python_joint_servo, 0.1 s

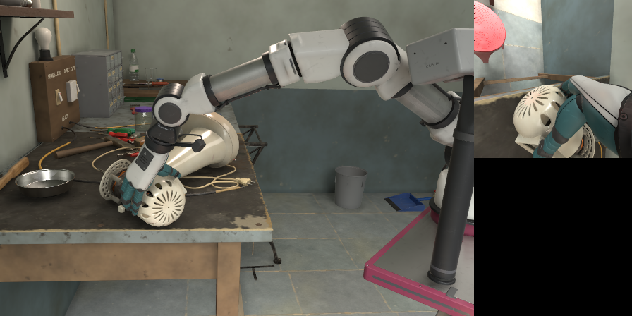R joints -66 54 -33 67 14 44 -52, 819 415 79, 38 -55 -74, 21 83 -51, 96, tips 16 -17 121, 20 112 122, 3 110 123, -13 106 121. Camera 87 989 457, 62 -73 -30, -76 -65 3
arm.servo_j([-1.156, 0.937, -0.583, 1.172, 0.244, 0.771, -0.905])
arm.gripper.move(0.096)
arm.move_thumb(0.016, -0.017, 0.121)
arm.move_index(0.020, 0.112, 0.122)
arm.move_middle(0.003, 0.110, 0.123)
arm.move_ring(-0.013, 0.106, 0.121)

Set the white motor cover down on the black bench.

arm.servo_j([-1.164, 0.860, -0.531, 1.309, 0.229, 0.673, -1.020])
arm.move_thumb(0.014, 0.018, 0.125)
arm.move_index(0.020, 0.078, 0.128)
arm.move_middle(0.005, 0.091, 0.125)
arm.move_ring(-0.012, 0.097, 0.124)
